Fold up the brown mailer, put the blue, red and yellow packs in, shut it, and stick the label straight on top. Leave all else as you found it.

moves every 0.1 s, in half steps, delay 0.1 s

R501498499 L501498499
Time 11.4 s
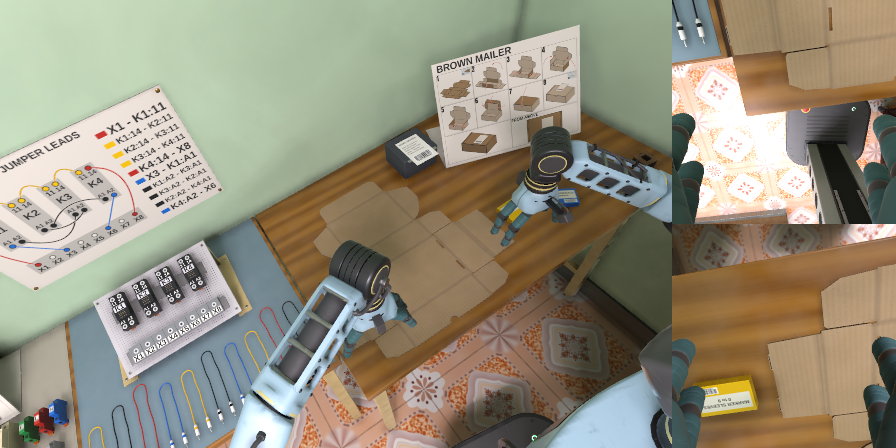C552 R574689381500600500407500463112t519434631i519566631m481566631r481434631e640664356 L487672319500600500593500537112t519566631i519434631m481434631r481566631e448630254

R501494499 L501494499
R501480499e497482500 L501480499e500482503
R501462499e499462501 L501462499e500462503
R501444499e499448501 L501446499e500448503
R503440497e499446501 L503440497e500446503
R501444499e497448500 L503444497e500448503
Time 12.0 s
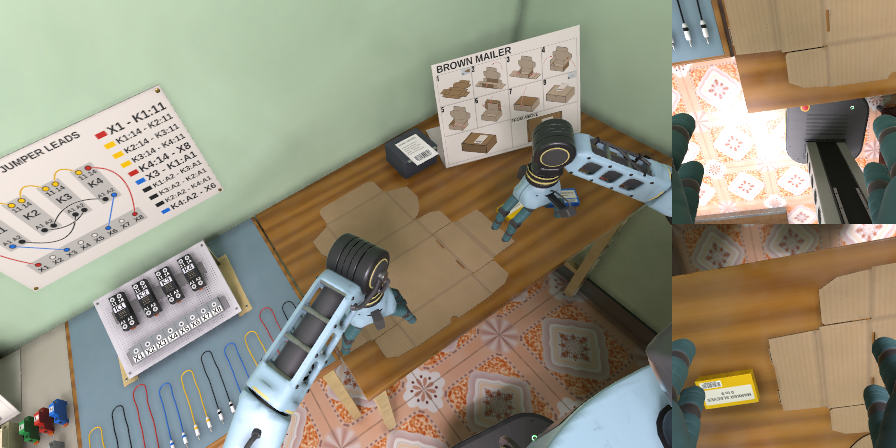C552 R574683381500600500407500463112t519434631i519566631m481566631r481434631e640659356 L487666320500600500593500537112t519566631i519434631m481434631r481566631e448625254

R501460499e500456500 L501458499e499454501
hold
hold
hold
hold
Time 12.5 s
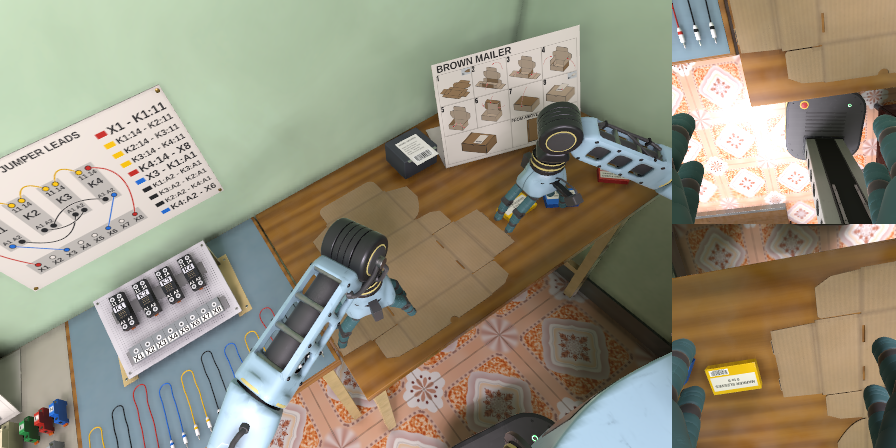C552 R574676381500600500407500463112t519434631i519566631m481566631r481434631e640651356 L487659319500600500593500537112t519566631i519434631m481434631r481566631e448616254

hold
B501500503
B507499514
R500498497 B516497532
B523496546
B524496549
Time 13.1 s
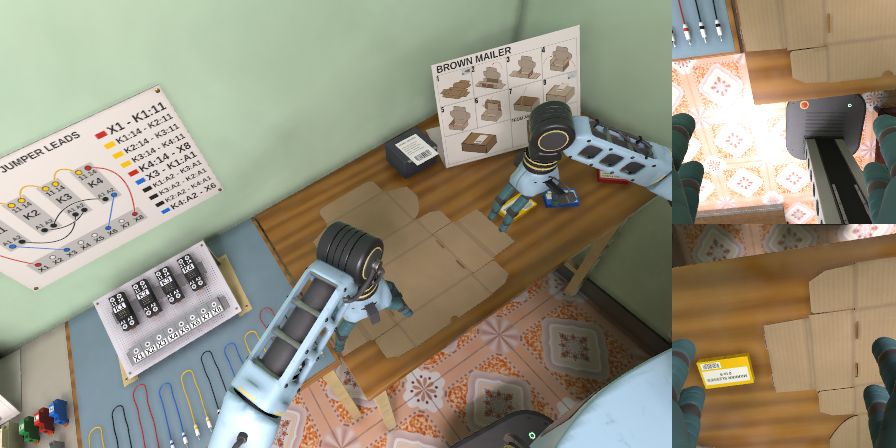C552 R569675383500600500409500459112t519434631i519566631m481566631r481434631e635651362 L484658318500600500591500541112t519566631i519434631m481434631r481566631e448617252

B520497539
B511498522
hold
hold
hold
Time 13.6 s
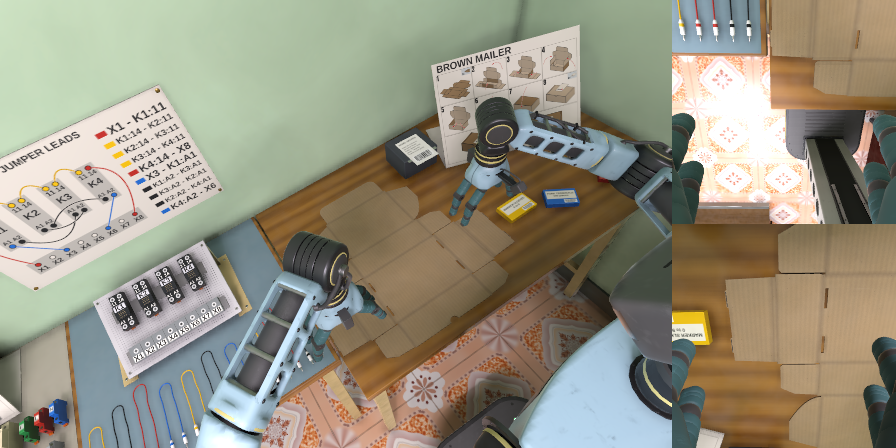C552 R551676390500600500414500449112t519434631i519566631m481566631r481434631e621651376 L474659316500600500586500551112t519566631i519434631m481434631r481566631e447617245

hold
hold
hold
hold
hold
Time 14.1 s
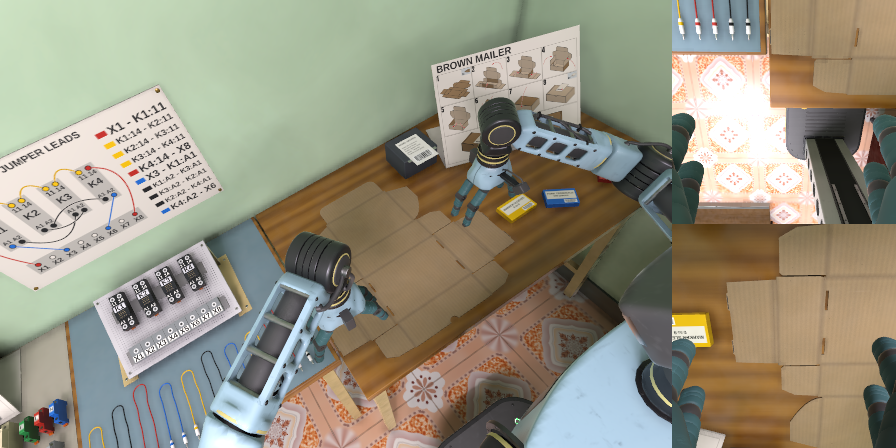C552 R552676390500600500414500449112t519434631i519566631m481566631r481434631e621651375 L475659316500600500586500551112t519566631i519434631m481434631r481566631e447617246

hold
hold
R493504507513496509500t500503500i500497500m500497500r500503500e518490501 L498508509503500497500t500497500i500504500m500504500r500496500
R485510519528494520500t500512500i500488500m500488500r500512500e541478500 L492518517507500495500t500488500i500512500m500512500r500488500
R477516531544490532500e561476496 L487530529510500493500t500488500i500512500m500512500r500488500
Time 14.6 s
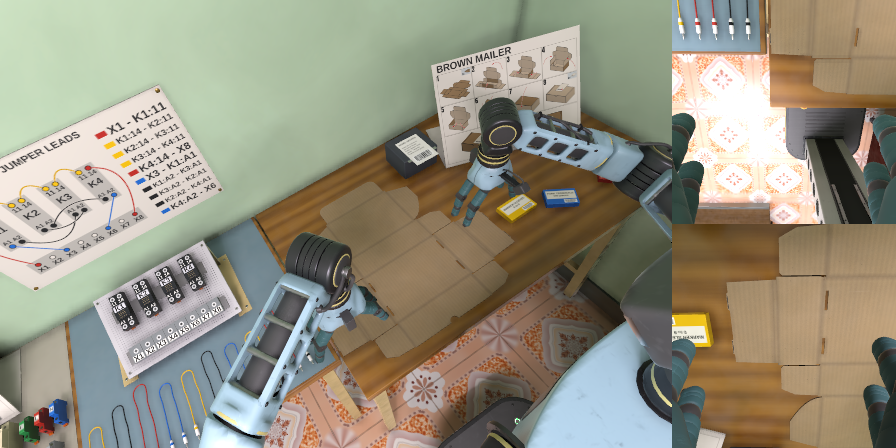C552 R552676390499600501414500449112t519435631i519565631m481565631r481435631e621651375 L475659316500600500586499551112t519565631i519435631m481435631r481565631e447617246

R470518538553486540500t500511500i500489500m500489500r500511500 L483538536514500491500t500489500i500511500m500511500r500489500
R466520542561482545500t500511499i500490499m500490499r500510499 L481542542515500489500t500489500i500511500m500511500r500489500
R467520545566480547500t500511500i500489500m500489500r500511500e570534472 L478544545515500489500t500489500i500511500m500511500r500489500
R468522544569480547500t500511500i500489500m500489500r500511500 L478544545516500488500t500489500i500511500m500511500r500489500
R471522541571478546500t500512500i500488500m500488500r500512500 L479544546516500488500t500489500i500511500m500511500r500489500
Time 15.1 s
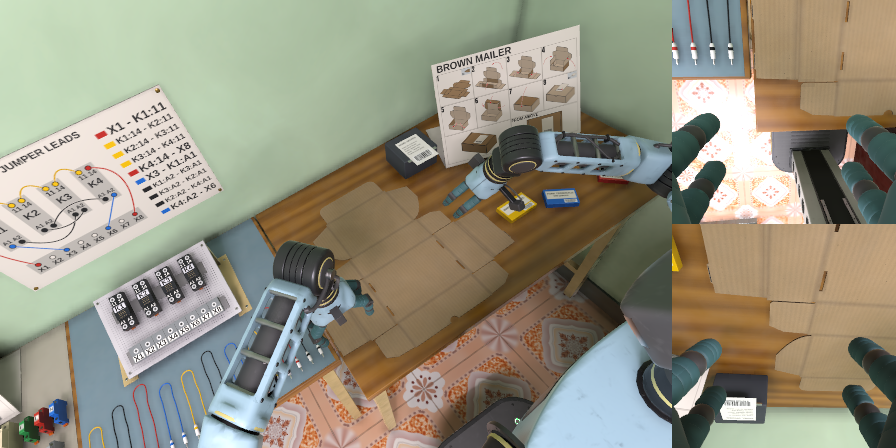C552 R545680399471588537420498440079t519453631i519548631m481548631r481452631e635650373 L471667324508599509586489550079t519547631i519452631m481452631r481548631e446620246

R473520538571476546500t500512500i500489500m500489500r500511500 L479544543516500488500t500489500i500511500m500511500r500489500
R476518535570474545500t500512500i500489500m500489500r500511500 L479544543515500489500t500499500i500501500m500501500r500499500
R480516533566472544500t500512500i500488500m500488500r500512500 L479544543517500491500t500490498i500515498m500515498r500485498
R486516530565470541500t500510500i500488500m500488500r500512500 L479544546518498489500t500497500i500505500m500505500r500495500
R491514530562464536500t500505500i500490500m500490500r500510500 L479544546518498489500t500497500
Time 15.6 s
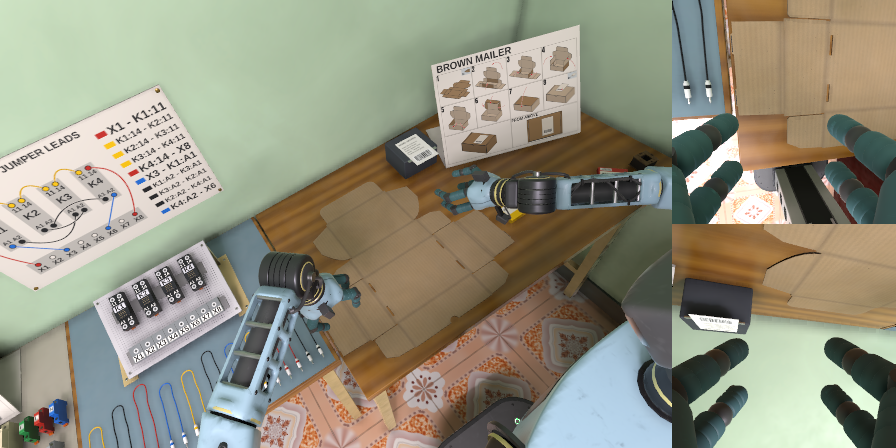C552 R538683409439547564430507428045t519471631i519533631m481533631r481467631e647658365 L467676335516597519584476548056t519535631i519464631m481464631r481537631e445624248

R496514529558458529500t500503500i500494500m500494500r500506500 L479544546516500488500i500499500m500499500r500501500
R500512527550452516500t500504499i500495499m500495499r500505499 L479544543515500489500
R503514527544448505500t500510497i500487496m500487496r500513496 L479544543515500489500
R508516527536446490500t500501500i500499500m500499500r500501500 L479544543516500488500
R511518526529446478500t500497501e474540490 L478544545518500489500
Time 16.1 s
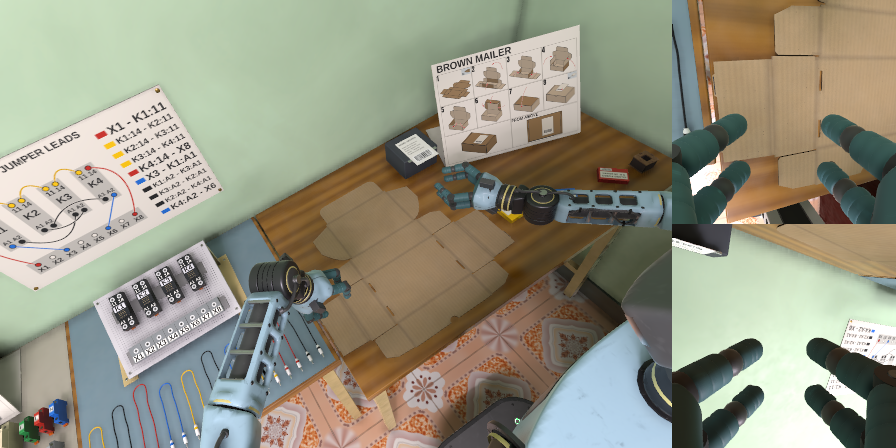C552 R535684415414508551452527416024t519480630i519521631m481521631r481479631e651668356 L462686345525592530582464545048t519532631i519468631m481468631r481532631e445629252

R512518525523446464500e476494524 L478544545518498489500
R511522521518448451500e475460548 L479544546518498489500
R515530519514454437500e474436561 L481544545516500488500
R521542519511460429500 L481544545516500488500
R523558516511468420500 L479544543515500489500e507528536
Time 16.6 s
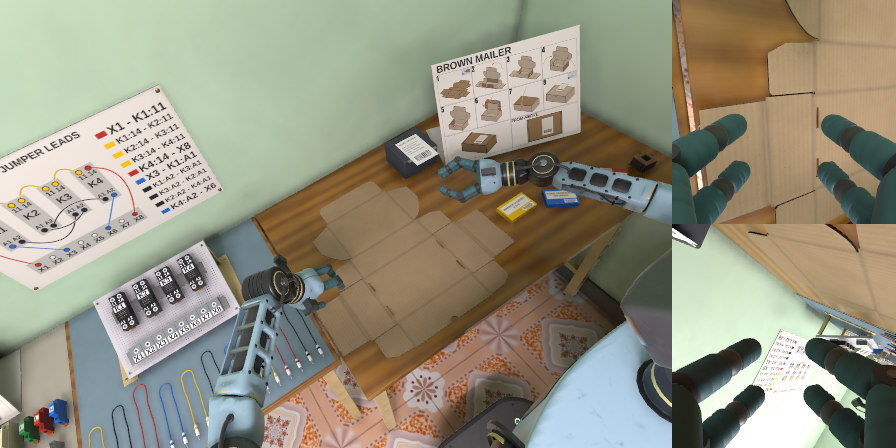C552 R537689420405527517498548412028t519478631i519522631m481522631r481478631e647668360 L458696355533585540578451540048t519532631i519468631m481468631r481532631e445635257

R523570510509472416500 L479544543515498489500e509530538
R520572505509476419500 L481540542515498489500
R519570503508480423500 L482538538514500491500
R514556502509484435500 L484530532512500492500
R513540501508486447500 L490524523511500494500
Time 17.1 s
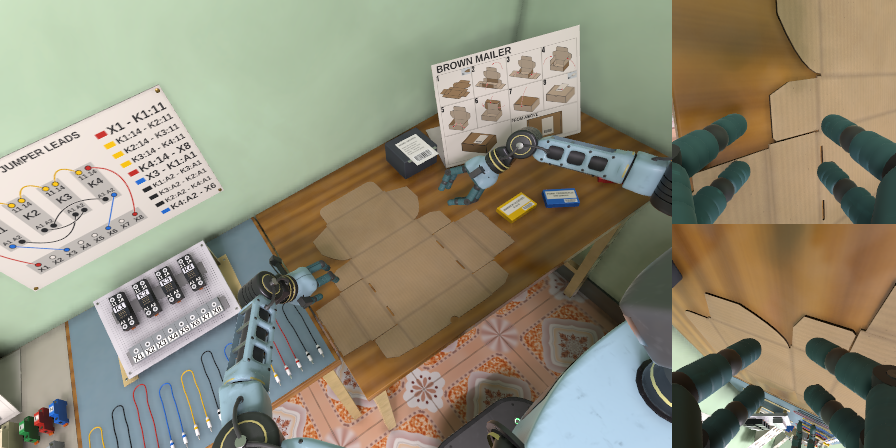C552 R542705422433575503543541420028t519478631i519522631m481522631r481478631e636658370 L453705365539578549573441535048t519532631i519468631m481468631r481532631e447642265

R508522500506492467500 L496514513
hold
hold
L501498499
hold
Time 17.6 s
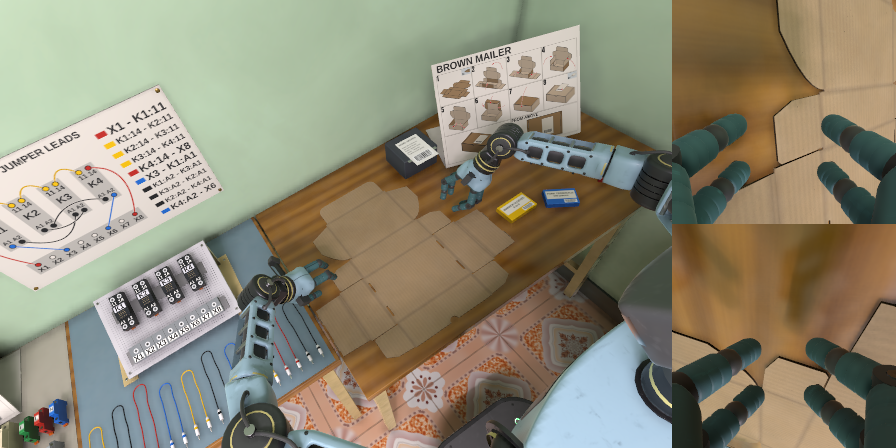C552 R544711423453588502557532424028t519478631i519522631m481522631r481478631e629656373 L452708368542574552571438532048t519532631i519468631m481468631r481532631e448645268

hold
hold
R501498496
L503496497
hold
hold
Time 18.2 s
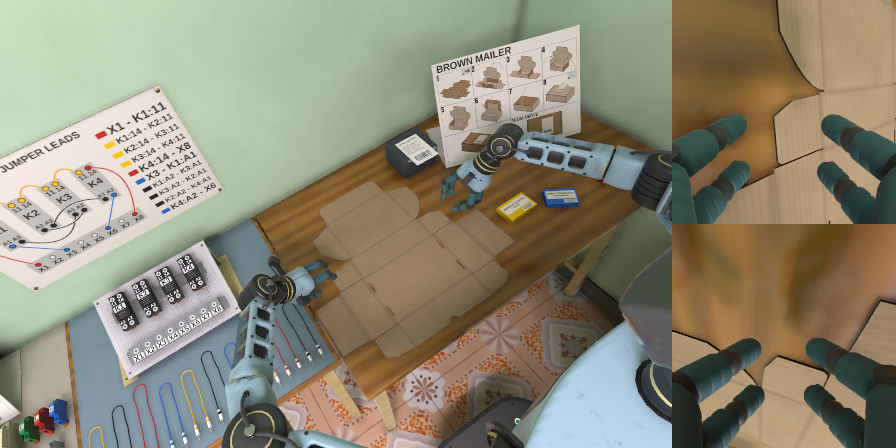C552 R544711422453588502557532424028t519478631i519522631m481522631r481478631e629656373 L452708368542574552572438532048t519532631i519468631m481468631r481532631e448645268

hold
R503510494 L501512496
R504522493 L504522493
R505526491 L505526491
R507520490 L507520490
R509510484 L509512484
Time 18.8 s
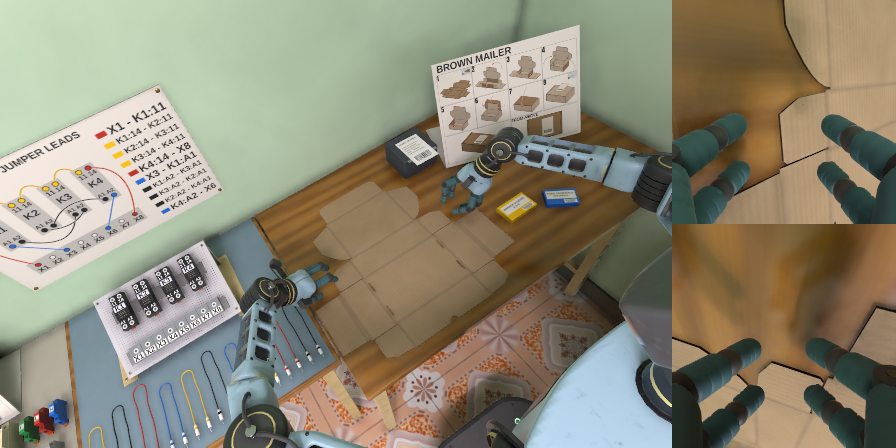C552 R544714422453588502557532424028t519478631i519522631m481522631r481478631e629657372 L452711368542574553571438532048t519532631i519468631m481468631r481532631e448646268

R513504477 L515504478
R520502467 L521502465
R526502456 L526500456m500497501
R532502445i500504501 L530500446
R534500439i500505501 L536500440m500496501
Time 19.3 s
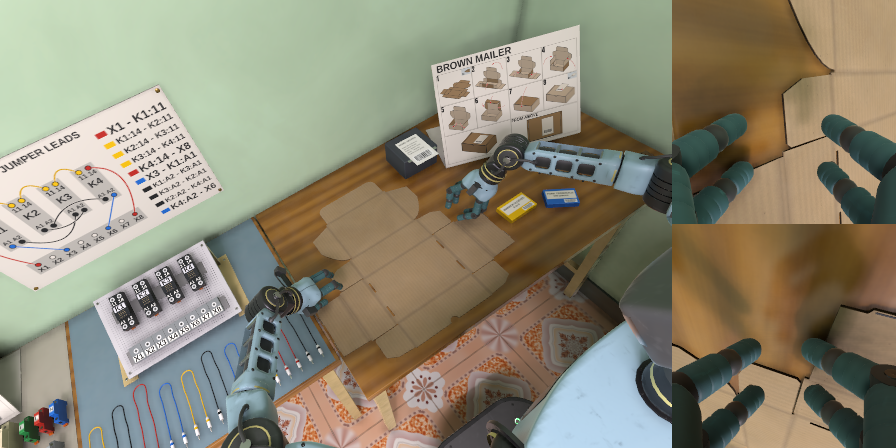C552 R547715417453588503557532424025t519478631i519519630m481522631r481478631e635657371 L455713363541574553572438532048t519532631i519468631m481471631r481532631e446646262

R537500436 L538500437m500495501
R537500436i500506501 L538500437
R533502443i500506501 L533500443m500494501
R528502452i500506501 L529500451
R521502462i500506501 L522500461m500494500
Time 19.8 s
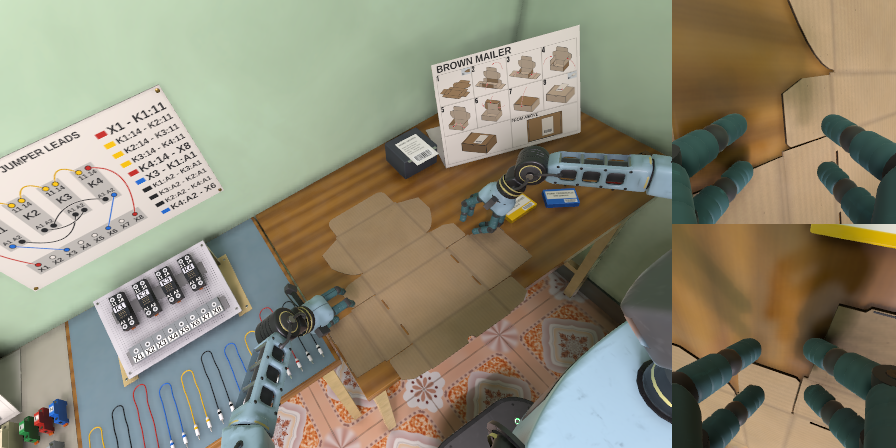C552 R555715404453588503556533424027t519478631i519520630m481522631r481478631e647655366 L463712350541574553572438532048t519532631i519468631m481470631r481532631e445644250

R514498470i500507502 L516498474499500499500m500493500
R503478470499500499500 L505488491500500497500e500492494
R488458459501502496500 L495476509500498494500e499490507
R466458422505506491500i500503501 L487472526505494486500
R448474379509512484500i500498499 L482478538508488477500m500502500
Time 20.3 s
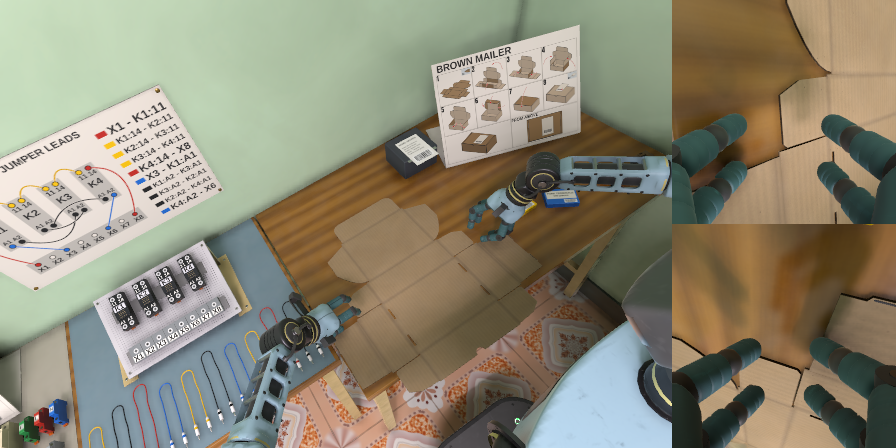C552 R557712397454589503557532424032t519478631i519526632m481522631r481478631e651652364 L465711346542574553571437532048t519532631i519468631m481465631r481532631e445642245

R436490351512514481500i500496499 L481488542510486468500m500504500
R431496342512516481500 L479494543511484467500
R432498340512516481500 L481498542511484467500
R432498340512516481500e354554526 L481500542511484467500
R432498340512516481500e328554513 L483500542511484467500
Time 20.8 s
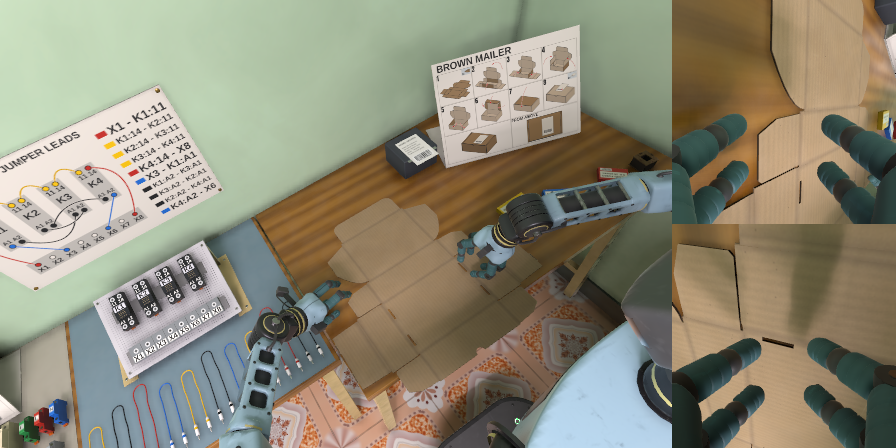C552 R544709368467593514553531421029t519478631i519523631m481522631r481478631e638659369 L461708355551561561553422534048t519532631i519468631m481467631r481532631e445646250

R434498341512514481500e310544497 L483500542510484468500
R440502350511514483500e311520484 L485502540510486471500
R447508365508510486500e325488478 L490506537509488473500
R461522391504508490500e365470479 L500512530506490481500
R477530419e408476478 L511516524505494488500
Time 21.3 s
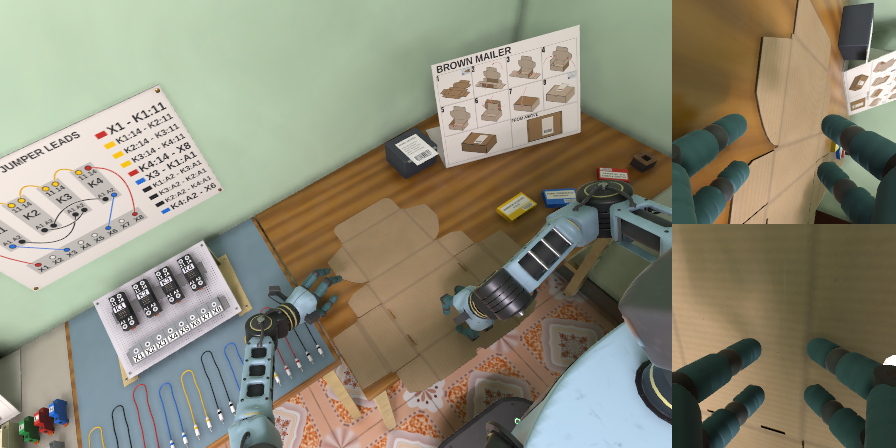C552 R530710336482595526549531418029t519478631i519523631m481522631r481478631e600666369 L457708364556543570529410532048t519532631i519468631m481467631r481532631e448654258

R489524452 L512512514
L509506505501498499500
hold
hold
R501500499
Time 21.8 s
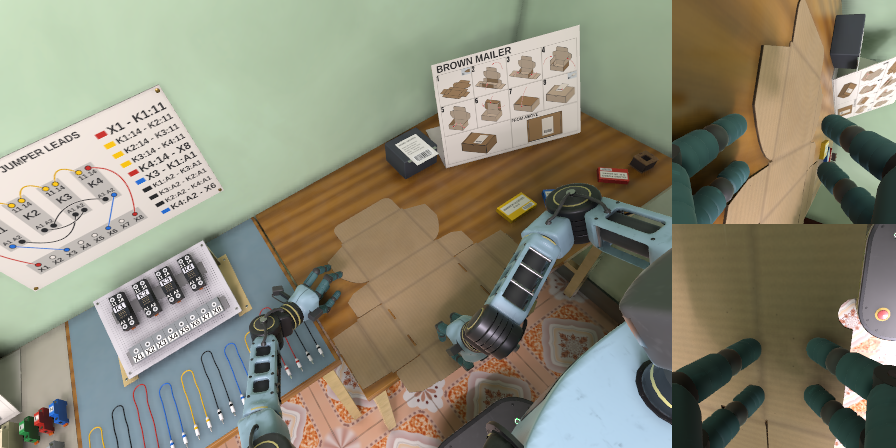C552 R527714325484595527548531418029t519478631i519523631m481522631r481478631e588663366 L458710367556539573523408531048t519532631i519468631m481467631r481532631e449658260

L503498500
hold
R503500500 L504498501
R504500501 L504498501
hold
hold
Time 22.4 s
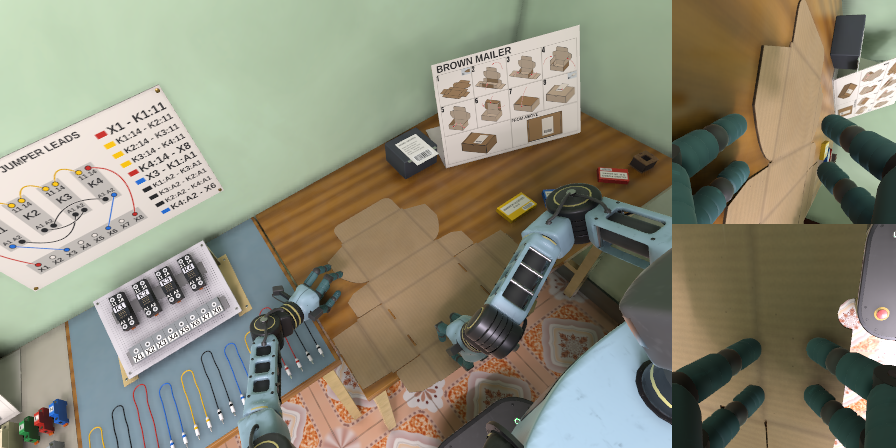C552 R527714325484595526548530418029t519478631i519523631m481522631r481478631e588663366 L459710368556539573523408531048t519532631i519468631m481467631r481532631e449658260

hold
R503506494 L503498497
R502514491 L504500496
R504516493
R503516497 L504500496
R503514500
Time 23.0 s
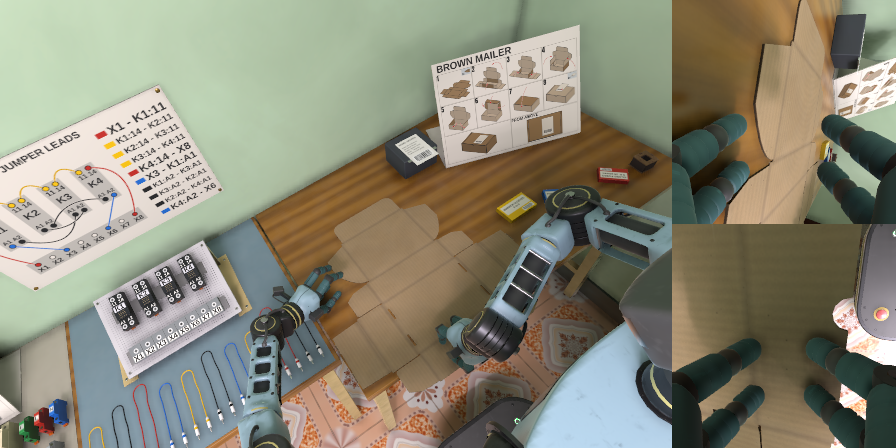C552 R527716324484595526548531418028t519478631i519522631m481522631r481478631e588664365 L459711367556539573524408531048t519532631i519468631m481467631r481532631e449658260

R503516500 L506498500
R503514500 L516500509
R503512500m500501500 L531500520
L548500533
Rm500502500 L560500541
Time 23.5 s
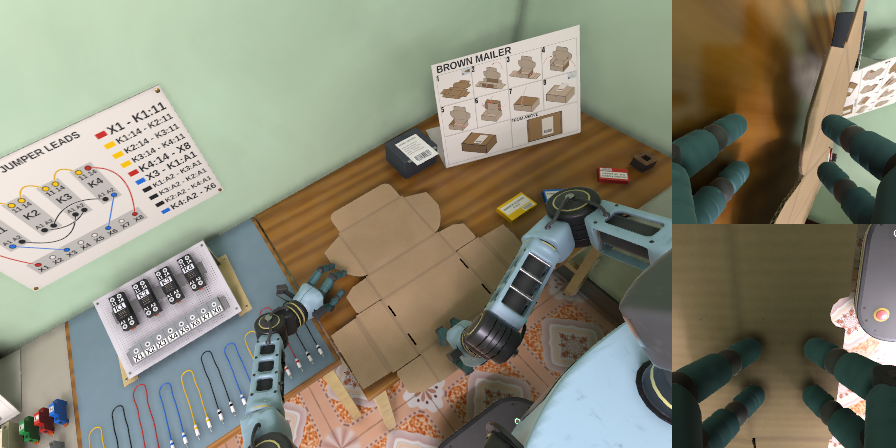C552 R527719324484595526548530418027t519478631i519521631m481521631r481478631e589665365 L462711369556539573524408531048t519532631i519468631m481467631r481532631e449658261

Ri500502501 L567498545
L567498545500502500500
L556490540507508495500
R501498501i500503501 L542484534512516490500
R500480503503500500500 L524480522516522485500
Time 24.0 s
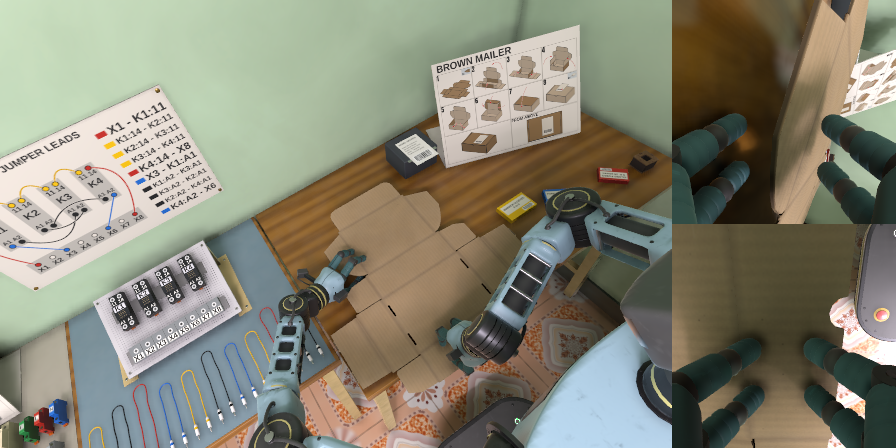C552 R527719324484595526548530418027t519478631i519521631m481522631r481478631e589665365 L474710378559537572523407529048t519532631i519468631m481467631r481532631e452660268

R496460510506500503500m500500501 L510480512518522484500
R482452532516500509500e485452516 L503486506514516488500
R469458558528500517500m500499500e485440519
R457468577536500523500i500499500e487440518 Lm500501500
R454480583539500522500
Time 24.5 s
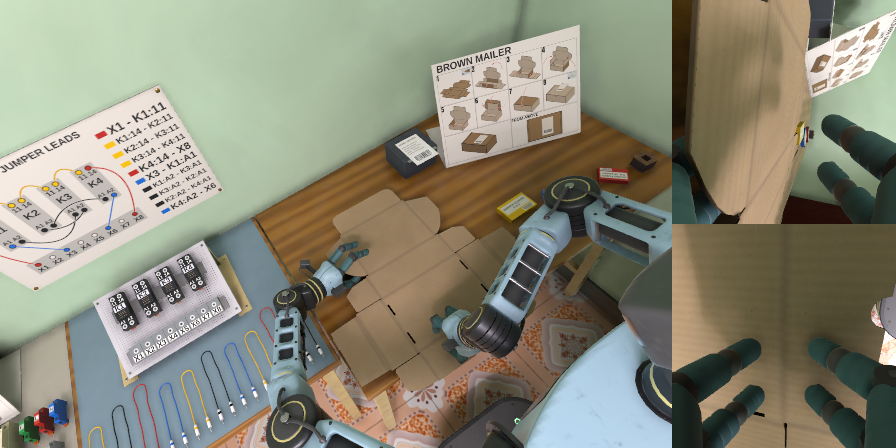C552 R523711331479591536546542421030t519478631i519523632m481522631r481478631e587659367 L476707381570524567517403517048t519532631i519468631m481467631r481532631e457665275

R463504567530500517500
R475528548520500510500
R487540526509500505500 Lm500502500
R495538514 L504496498501502501500
R500526506i500501500 L508488494506510503500
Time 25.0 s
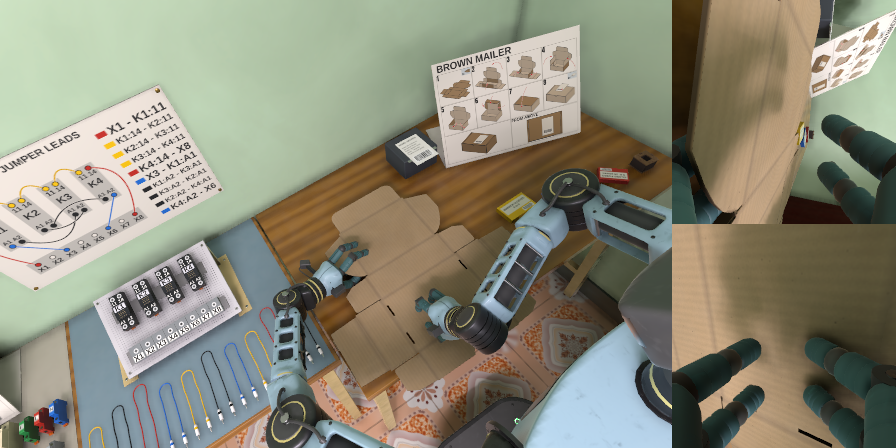C552 R516714343471581551541559430027t519478631i519521631m481521631r481478631e585655368 L476707381570524567518403517048t519532631i519468631m481467631r481532631e457665275

Rm500503501 L514476491511524502500
Ri500506502m500505502 L521462484520536508500m500504499e508484532
Ri500508502m500507503 L526452478532546516500m500505499
Ri500509503m500509503 L532446462546546526500m500507499
Ri500511503m500510503 L539444449560544536500m500508499
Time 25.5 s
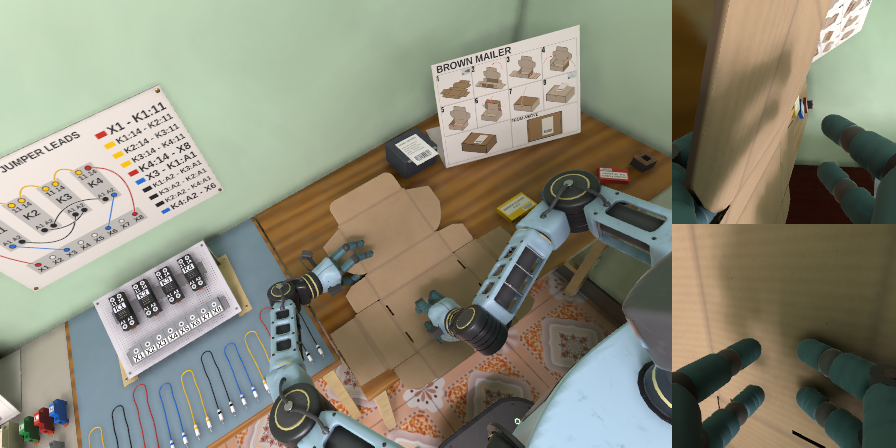C552 R516715343470581550541559430023t519478631i519516629m481516629r481478631e586656368 L480701377582521554526403498048t519532631i519468631m481463631r481532631e458663279

Ri500512504m500512504 L541450435571538541500m500509499
Ri500513504m500512504 L545460424578534542500m500510499
Ri500513504m500513504 L546472420578530539500m500510499
Ri500513504m500513504 L545482419574526535500m500511499
Ri500514503m500514503 L542492425566518531500m500511499e483498424
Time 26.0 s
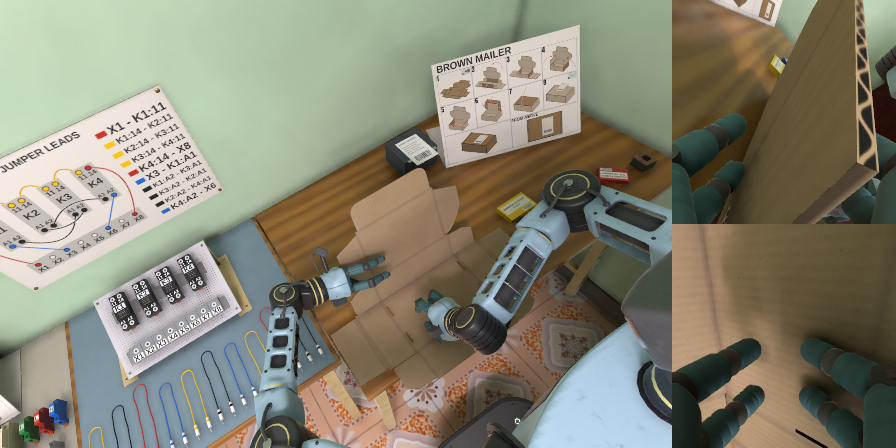C552 R516715343470581551541559430025t519478631i519519630m481519630r481478631e586655368 L489692363588521543545432442048t519532631i519468631m481465631r481532631e452661268

Ri500514503m500514503 L542500430559512527500m500511499
Ri500515503m500514503 L538510437549506523500
Rm500515503 L539516443541500521500
Ri500515503 L533518452533494517500e508524429
Ri500516503m500516503 L529520459525490515500e520540431
